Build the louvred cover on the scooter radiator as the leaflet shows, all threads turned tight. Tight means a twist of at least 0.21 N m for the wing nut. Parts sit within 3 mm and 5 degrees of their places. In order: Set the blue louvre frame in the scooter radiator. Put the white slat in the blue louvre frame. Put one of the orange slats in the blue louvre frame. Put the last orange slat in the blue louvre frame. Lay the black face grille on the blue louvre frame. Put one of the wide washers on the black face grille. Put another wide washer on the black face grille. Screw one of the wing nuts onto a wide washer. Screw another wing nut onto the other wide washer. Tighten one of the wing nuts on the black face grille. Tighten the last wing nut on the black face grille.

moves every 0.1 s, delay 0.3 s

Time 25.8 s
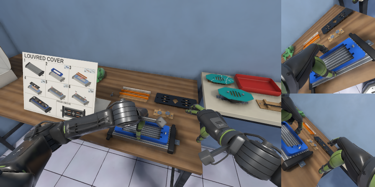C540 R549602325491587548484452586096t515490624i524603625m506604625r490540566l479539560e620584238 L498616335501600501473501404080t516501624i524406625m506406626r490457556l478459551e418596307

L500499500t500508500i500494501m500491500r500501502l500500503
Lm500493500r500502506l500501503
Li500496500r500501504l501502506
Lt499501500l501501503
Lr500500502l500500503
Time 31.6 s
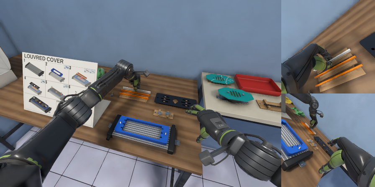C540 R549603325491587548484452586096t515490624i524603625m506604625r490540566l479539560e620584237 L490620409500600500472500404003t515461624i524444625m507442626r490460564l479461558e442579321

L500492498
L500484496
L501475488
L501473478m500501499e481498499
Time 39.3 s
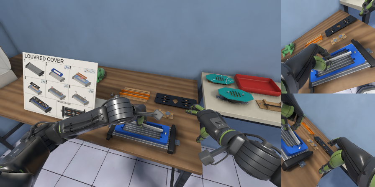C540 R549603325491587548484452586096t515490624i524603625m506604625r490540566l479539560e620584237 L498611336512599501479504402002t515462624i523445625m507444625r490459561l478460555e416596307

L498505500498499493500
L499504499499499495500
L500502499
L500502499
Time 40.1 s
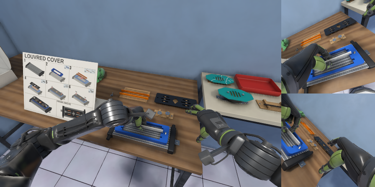C540 R549603325491587548484452586096t515490624i524603625m506604625r490540566l479539560e620584237 L498615336524597497480502402002t515462624i523445625m507444625r490459561l478460555e410598301

L500505499
L499505499
hold
hold
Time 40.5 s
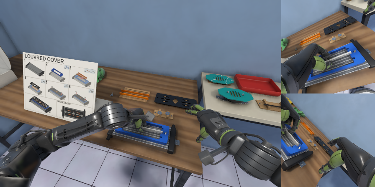C540 R549603325491587548484451586096t515490624i524603625m506604625r490540566l479539560e620584238 L498617336524597498480503402002t515462624i523446625m507445624r490459561l478460555e410599300

L499498499
L499492499
L500487500
L500486499
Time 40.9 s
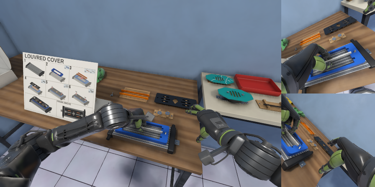C540 R549603325491587548484451586096t515490624i524603625m506604625r490540566l479539560e620584238 L498617336524597497480502402002t515462624i523446625m507444624r490459561l478460555e410599301

L500490499
hold
hold
hold
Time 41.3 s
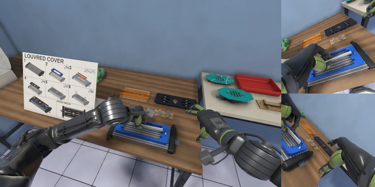C540 R549603325491587548484452586096t515490624i524603625m506604625r490540566l479539560e620584237 L498612336524597497480502402002t515462624i523445625m507444625r490459561l478460555e411598302

hold
L500500499500500502500
L500502499501500504500
L500502499501500504500
L500502499501500503500e502497504
L500502499
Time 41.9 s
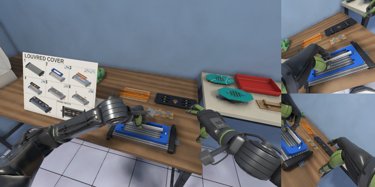C540 R549603325491587548484452586096t515490624i524603625m506604625r490540566l479539560e620584237 L498613336521598498480502402002t515462624i523445625m507444625r490459561l478460555e413598303

L499502499
L499502499
L500504499
L500506499
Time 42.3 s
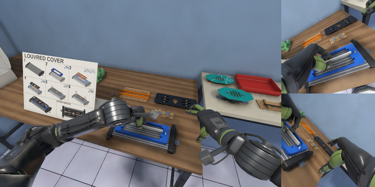C540 R549603325491587548484452586096t515490624i524603625m506604625r490540566l479539560e620584238 L498614336518598498480502402002t515462624i523445625m507444625r490459561l478460555e413597304

L500507499
L499506499
L499505499
hold
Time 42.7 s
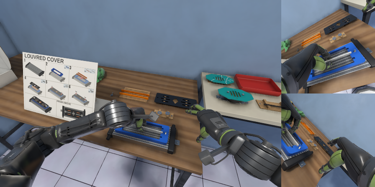C540 R549603325491587548484452586096t515490624i524603625m506604625r490540566l479539560e620584238 L498617336519598498480502402002t515462624i523445625m507444625r490459561l478460555e412598303

hold
L499498499
L499491499
L500486500
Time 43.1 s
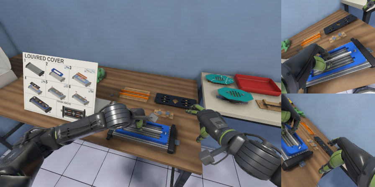C540 R549603325491587548484451586096t515490624i524603625m506604625r490540566l479539560e620584238 L498617336519598499480503402002t514462624i523446625m507445624r490459561l478460555e412598303

L499486499
L499491499
hold
hold
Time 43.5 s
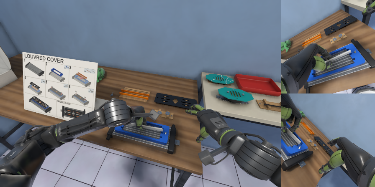C540 R549603325491587548484452586096t515490624i524603625m506604625r490540566l479539560e620584237 L498613336519598498480502402002t515462624i523445625m507444625r490459561l478460555e413597304

L500499499
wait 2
L500501499500500501500
L500502499
L500502499500500501500
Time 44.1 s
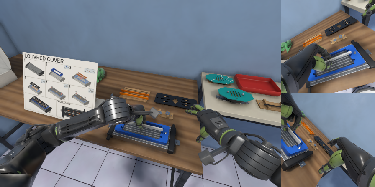C540 R549603325491587548484452586096t515490624i524603625m506604625r490540566l479539560e620584238 L498612336519598498480502402002t515462624i523445625m507444625r490459561l478460555e414597304

L500502499
L500502499
L500502499
L499503499
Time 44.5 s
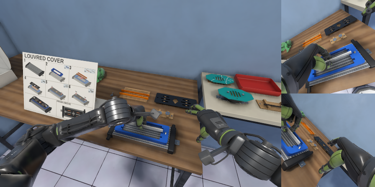C540 R549603325491587548484452586096t515490624i524603625m506604625r490540566l479539560e620584238 L498613336517599498480501402002t515462624i523445625m507444625r490459561l478460555e414597304

L499504499
L499506499
L500507499
L500506499
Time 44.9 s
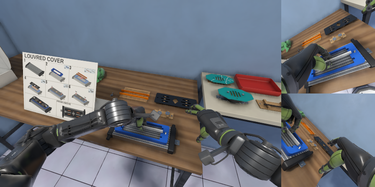C540 R549603325491587548484452586096t515490624i524603625m506604625r490540566l479539560e620584237 L498615335517599498480502402002t515462624i523445625m507444625r490459561l478460555e414598304

L499504499
L499504498
hold
hold
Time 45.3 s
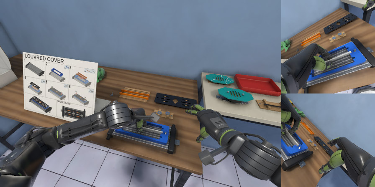C540 R549603325491587548484451586096t515490624i524603625m506604625r490540566l479539560e620584238 L498617336517598499480502402002t514462624i523446625m507445624r490459561l478460555e413598303

L499498498
L499491499
L500487500
L500486499
L500490498
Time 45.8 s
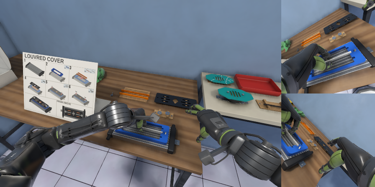C540 R549603325491587548484452586096t515490624i524603625m506604625r490540566l479539560e620584238 L498616335517599498480502402002t515462624i523446625m507444625r490459561l478460555e414598303

L500495499
hold
hold
hold
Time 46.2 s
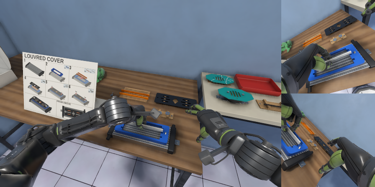C540 R549603325491587548484452586096t515490624i524603625m506604625r490540566l479539560e620584238 L498612335517599498480502402002t515462624i523446625m507444625r490459561l478460555e415597305

L499501499
L499502500501500501500
L499502500
L500502500
L500502499500499500500
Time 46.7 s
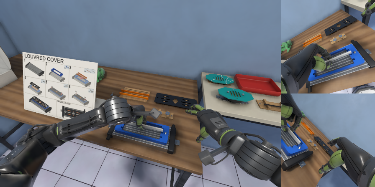C540 R549603325491587548484452586096t515490624i524603625m506604625r490540566l479539560e620584238 L498613336516599499480502402002t515462624i523446625m507444625r490459561l478460555e414597305

L499502499
L499502499
L500503499
L500504499
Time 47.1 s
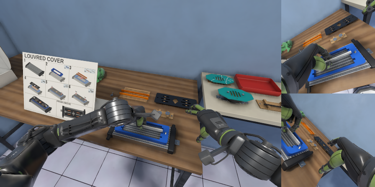C540 R549603325491587548484452586096t515490624i524603625m506604625r490540566l479539560e620584237 L498614336516599499481502402002t515462624i523446625m507444625r490459561l478460555e414598304

L500504499
hold
L499501499
hold
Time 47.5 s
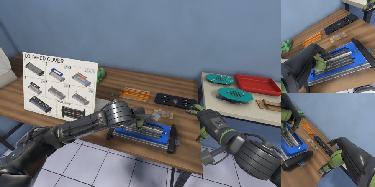C540 R549603325491587548484452586096t515490624i524603625m506604625r490540566l479539560e620584238 L498616336516599499481502402002t515462624i523446625m507444625r490459561l478460555e414598304

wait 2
L500498499500500499500
hold
L499499499500499498500
hold
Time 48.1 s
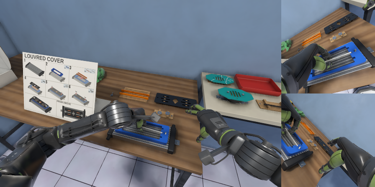C540 R549603325491587548484452586096t515490624i524603625m506604625r490540566l479539560e620584238 L498616336516599499481502402002t515462624i523446625m507444625r490459561l478460555e414598303

L499499499500500498500
L499499499499500498500
L499499499499499498500
L499499499499499497500
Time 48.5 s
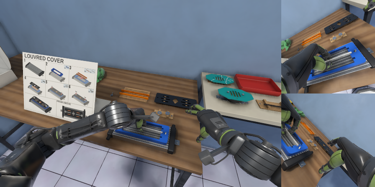C540 R549603325491587548484452586096t515490624i524603625m506604625r490540566l479539560e620584238 L498616336519598499482502402002t515462624i523446625m507444625r490459561l478460555e413599302

L499499499500500497500
L499499500500501497500
hold
hold
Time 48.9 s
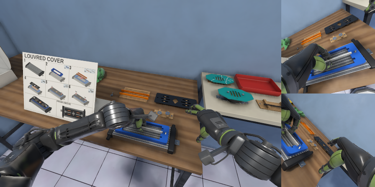C540 R549603325491587548484452586096t515490624i524603625m506604625r490540566l479539560e620584238 L498616335522597498483501402002t515462624i523446625m507444625r490459561l478460555e411599301

hold
Lt501498499i500501500m500501500
Lt500499500i500499500m500501500
Lt500502500i500498500m500498500
Lt500504500i500496500m500495500
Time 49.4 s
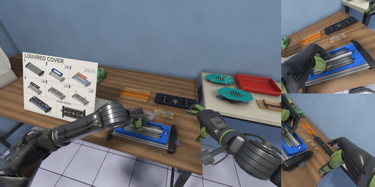C540 R549603325491587548484452586096t515490624i524603625m506604625r490540566l479539560e620584238 L498616336524597497482502402002t515462624i523446625m507444625r490459561l478460555e410599301

hold
Li500497500r500500501l500500501
Li500498500r500500502
L500499499m500497500
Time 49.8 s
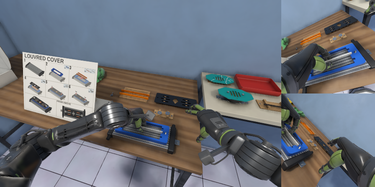C540 R549603325491587548484452586096t515490624i524603625m506604625r490540566l479539560e620584238 L498616336524597497482502402008t515465624i523443625m507441625r490459561l478460555e410599301

hold
Lm500497501
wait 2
L500491500m500497501e500494506
L499483502
L498482513t500501500m500499500r500501501l500501501
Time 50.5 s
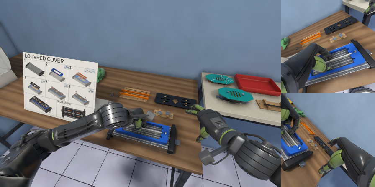C540 R549603325491587548484451586096t515490624i524603625m506604625r490540566l479539560e620584238 L498616335524597497482502402011t515466624i523440625m507440625r490459562l478460556e411599301

L496487525500501501500i500499500m500501500r500500502l501501503
L494493538500502504500
L493496548501502506500r500500502
L493498553502502506500l500500501
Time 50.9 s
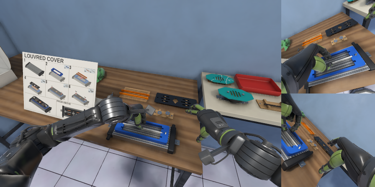C540 R549602325491587548484451586096t515490624i524603625m506604625r490540566l479539560e620584238 L497610340524597497482502402013t515467624i523440625m507437625r490460563l478460556e411595305

L493499552502503506500r500501501
L492499551502503505500
L492499552502502505500
L493500552502502505500
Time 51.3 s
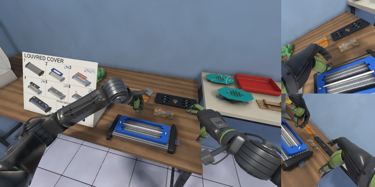C540 R549602325491587548484452586096t515490624i524603625m506604625r490540566l479539560e620584237 L494609361515599497479501402013t515467624i523439625m507438625r490460565l479461559e415589310

L493501552502502505500
L493504551502502506500
L493507548502502506500
L495511535502501504500
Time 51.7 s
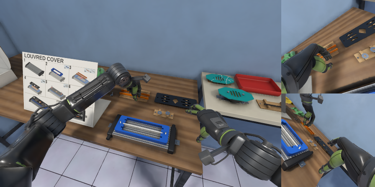C540 R549602325491587548484452586096t515490624i524603625m506604625r490540566l479539560e620584237 L490609383507600498475500403013t515467624i523439625m507438625r490460566l479461559e424584316

L497513521
L498509509
hold
hold
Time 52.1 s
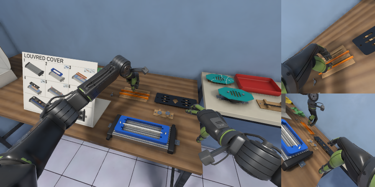C540 R549602325491587548484452586096t515490624i524603625m506604625r490540566l479539560e620583237 L487613401501600499473499404013t515467624i523439625m507438625r490460566l479461559e433580320

hold
hold
L500503498500501500500
L501506497
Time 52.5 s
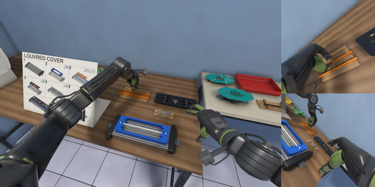C540 R549602325491587548484452586096t515490624i524603625m506604625r490540566l479539560e620584237 L487614403500600500473500404013t515467624i523439625m507438625r490460566l479461559e434580320

L500508498501501501500
L500508499
L500508499500500500500e499500499
L500506499
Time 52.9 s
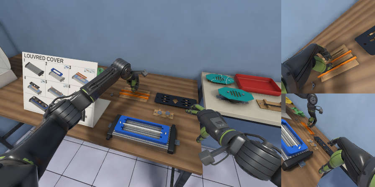C540 R549602325491587548484452586096t515490624i524603625m506604625r490540566l479539560e620584237 L487616402500600500472500404013t515467624i523439625m507438625r490460566l479461559e433582319

L499502499
hold
hold
Lt500497501i500504501m500505500
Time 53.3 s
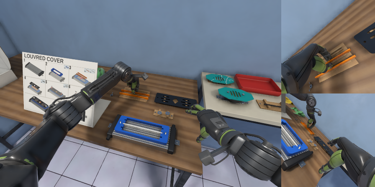C540 R549602325491587548484452586096t515490624i524603625m506604625r490540566l479539560e620584237 L487620402500600500471500404013t515467624i523439625m507438625r490460566l479461559e433582319

hold
Lt500496500i500505500m500506500
Lt500494499i500507499m500501499
Lt500495500i500507500
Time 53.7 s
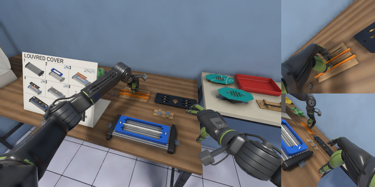C540 R549602325491587548484452586096t515490624i524603625m506604625r490540566l479539560e620584237 L487620402500600500471500404009t515465625i524442626m507440626r490460566l479461559e433582319

Lt500496500i500501500
Lt501498499i499503498m499504499
Lt501497498r500499498l500500498
Lr500500497
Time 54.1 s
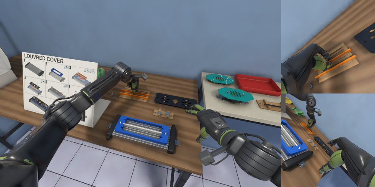C540 R549602325491587548484452586096t515490624i524603625m506604625r490540566l479539560e620584237 L487619402500600500471500404004t515462625i524445627m507441625r490460566l479461559e433582319

Ll500500497
Li499505498r500500497
hold
hold
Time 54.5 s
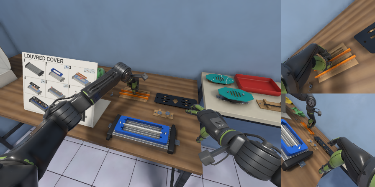C540 R549602325491587548484452586096t515490624i524603625m506604625r490540566l479539560e620584237 L487620402500600500471500404002t515461624i524444626m506444625r490460563l478461557e433582319

L499492499
L500483497
L501474490
L503472480t500497499i500502499r499499499l501499499
L505478467
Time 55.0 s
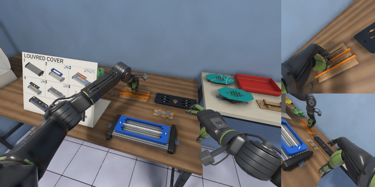C540 R549602325491587548484452586096t515490624i524603625m506604625r490540566l479539560e620584237 L487618402499600500471500404002t515462624i524445625m506444625r490460561l478461556e433581319

L507486457
L508493452
L509496451
L509498451
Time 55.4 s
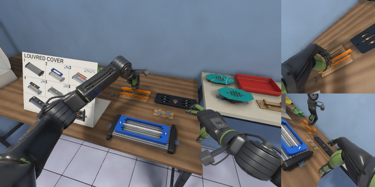C540 R549602325491587548484451586096t515490624i524603625m506604625r490540566l479539560e620584237 L489609392500600501472501404002t515462624i524445625m506444625r490459560l479460555e426582318

L508498450
L508499451e493505495
L508499450
L509500450i499501500m500502499
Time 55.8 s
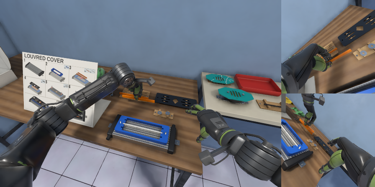C540 R549602325491587548484452586096t515490624i524603625m506604625r490540566l479539560e620584237 L493607371500600501472501404002t515462624i524445625m506444625r490459560l479460555e420586314

L509501453499500501500
L507503461
L505504472499500500500
L502503485
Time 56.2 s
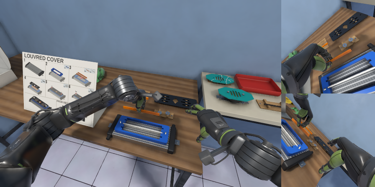C540 R549602325491587548484452586096t515490624i524603625m506604625r490540566l479539560e620584237 L497607350500600501472501404002t515462624i524445625m506444625r490459560l479460555e420589312

hold
L500499499499500500500
hold
hold
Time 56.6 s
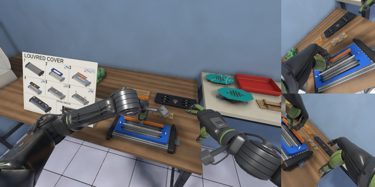C540 R549602325491587548484451586096t515490624i524603625m506604625r490540566l479539560e620584238 L499609340500600501472501404002t515462624i524445626m506444625r490459560l479460555e421592311

hold
L500500501501499501500
L501502501502499501500
L501502501502499501500
L501502500502499501500
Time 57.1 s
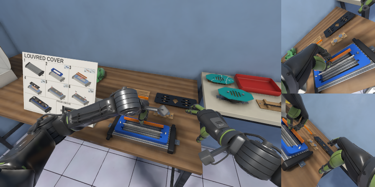C540 R549602325491587548484452586096t515490624i524603625m506604625r490540566l479539560e620584238 L499609340500600500472500404002t515462624i524445626m506444625r490459560l479460555e421592311

hold
hold
hold
hold
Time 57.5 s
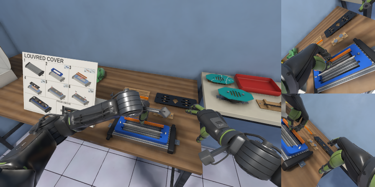C540 R549602325491587548484452586096t515490624i524603625m506604625r490540566l479539560e620584237 L499610341498600503474502404002t515462624i524445626m506444625r490459560l479460555e422592312

hold
L498499499501499500500
L498500499
hold
L499501499
L499503499
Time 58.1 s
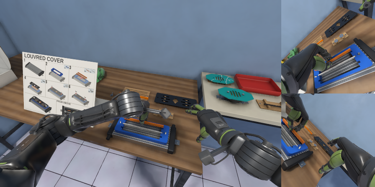C540 R549602325491587548484452586096t515490624i524603625m506604625r490540566l479539560e620584237 L499611341498600504475503403002t515462624i524445626m506444625r490459560l479460555e422592311

L500504499
hold
hold
L499500499
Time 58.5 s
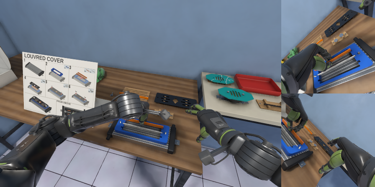C540 R549602325491587548484452586096t515490624i524603625m506604625r490540566l479539560e620584238 L499612341498600504475503403002t515462624i524445626m506444625r490459560l479460555e422593311

hold
hold
hold
hold
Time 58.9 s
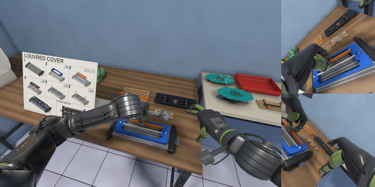C540 R549602325491587548484452586096t515490624i524603625m506604625r490540566l479539560e620584238 L499612341498600504475503403002t515462624i524445626m506444625r490459560l479460555e422593311

L500499499
L500500499500500499500
L500500499500500498500
hold
L499499500500500498500
hold
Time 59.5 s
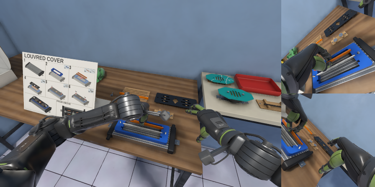C540 R549602325491587548484452586096t515490624i524603625m506604625r490540566l479539560e620584237 L499613341499600504475503403002t515462624i524445626m506444625r490459560l479460555e421593310

hold
L500498499
hold
Lt500498500
